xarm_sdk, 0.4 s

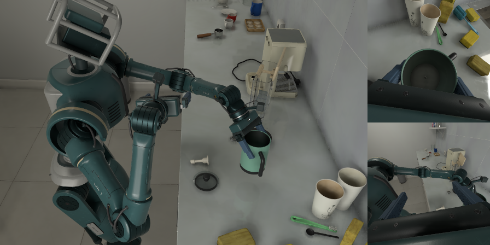R 323 -181 414, 19 93 -31, 97 -15 17, 110. L 630 -116 163, 52 -43 -74, -64 -77 0, 93. Base. Camera 375 -1028 986, -1 79 -62, 100 1 1
right.set_servo_cartesian([322.8, -181.4, 413.7, 151.5, -69.2, 108.4])
right.set_gripper_position(850)
left.set_servo_cartesian([630.3, -115.9, 163.1, -179.9, -42.3, -40.0])
left.set_gripper_position(720)
base.move(0.0, 0.0, 0.0)

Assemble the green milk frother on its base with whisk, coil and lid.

right.set_servo_cartesian([322.5, -181.3, 413.7, 151.5, -69.1, 108.4])
left.set_servo_cartesian([659.1, -16.9, 173.2, -179.8, -42.2, -30.6])
left.set_gripper_position(644)
